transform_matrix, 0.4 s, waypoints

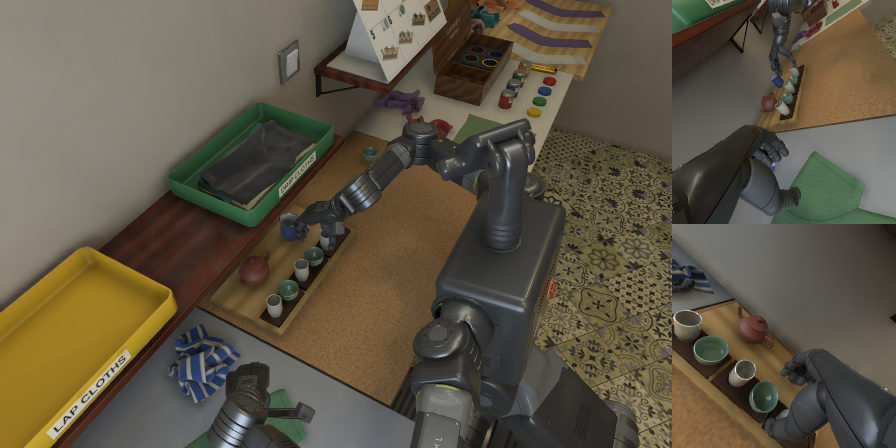R 482 -25 101, 3 1 -100, 99 16 4, 63, tips 15 8 125, 21 86 126, 4 86 126, -13 86 122, -28 89 109. L 349 394 124, 6 -8 -99, -56 82 -10, 46, tips 15 -16 124, 21 -77 125, 4 -78 125, -13 -78 122, -28 -80 109. Base. Camera 13 690 1047, 35 -60 -72, -87 -49 0
right matrix: -0.159 0.987 0.035 0.482 0.987 0.159 0.006 -0.025 0.001 0.035 -0.999 0.101; gripper: 0.063; thumb: 0.015 0.008 0.125; index: 0.021 0.086 0.126; middle: 0.004 0.086 0.126; ring: -0.013 0.086 0.122; little: -0.028 0.089 0.109
left matrix: -0.826 -0.560 0.061 0.349 -0.563 0.822 -0.084 0.394 -0.003 -0.103 -0.995 0.124; gripper: 0.046; thumb: 0.015 -0.016 0.124; index: 0.021 -0.077 0.125; middle: 0.004 -0.078 0.125; ring: -0.013 -0.078 0.122; little: -0.028 -0.080 0.109
base: 0.000 0.000 0.000

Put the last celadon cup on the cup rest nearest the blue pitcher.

right matrix: -0.096 0.995 0.036 0.482 0.995 0.096 0.001 -0.190 -0.003 0.036 -0.999 0.104; thumb: 0.015 0.007 0.125; index: 0.021 0.085 0.126; ring: -0.012 0.086 0.122
left matrix: -0.826 -0.560 0.062 0.349 -0.563 0.822 -0.083 0.393 -0.004 -0.103 -0.995 0.124; thumb: 0.015 -0.017 0.124; middle: 0.004 -0.077 0.125
